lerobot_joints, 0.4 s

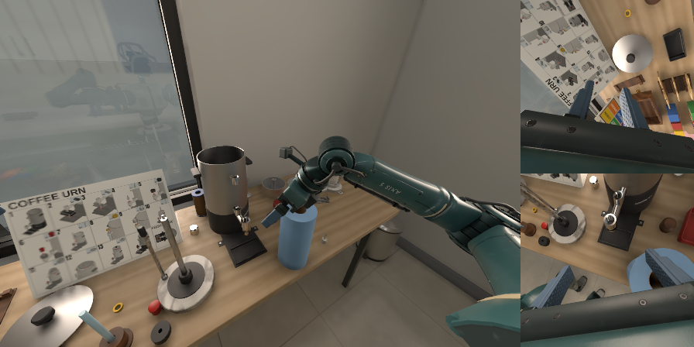R joints 64 55 -51 122 -100 81 16, 448 -156 275, 34 40 -85, 71 -70 -4, 110. L joints 105 74 -77 111 -94 104 -83, 437 384 380, 33 13 -94, -85 48 -23, 40. Torso joints 409. Base. Camera 117 -23 591, 84 -22 -50, -25 -97 0
{"right_j1.pos": 63.7, "right_j2.pos": 55.2, "right_j3.pos": -51.0, "right_j4.pos": 122.5, "right_j5.pos": -100.3, "right_j6.pos": 80.9, "right_j7.pos": 16.3, "right_grip.pos": 100, "left_j1.pos": 105.4, "left_j2.pos": 73.6, "left_j3.pos": -76.7, "left_j4.pos": 110.8, "left_j5.pos": -93.5, "left_j6.pos": 103.6, "left_j7.pos": -82.8, "left_grip.pos": 37, "t1.pos": 408.7, "forward.pos": 0.0, "left.pos": 0.0, "turn_left.pos": 0.0}

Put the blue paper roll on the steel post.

{"right_j1.pos": 62.8, "right_j2.pos": 65.9, "right_j3.pos": -48.2, "right_j4.pos": 120.7, "right_j5.pos": -95.9, "right_j6.pos": 84.0, "right_j7.pos": 11.6, "right_grip.pos": 100, "left_j1.pos": 105.3, "left_j2.pos": 73.6, "left_j3.pos": -76.7, "left_j4.pos": 110.8, "left_j5.pos": -93.5, "left_j6.pos": 103.6, "left_j7.pos": -82.8, "left_grip.pos": 37, "t1.pos": 408.7, "forward.pos": 0.0, "left.pos": 0.1, "turn_left.pos": 0.0}
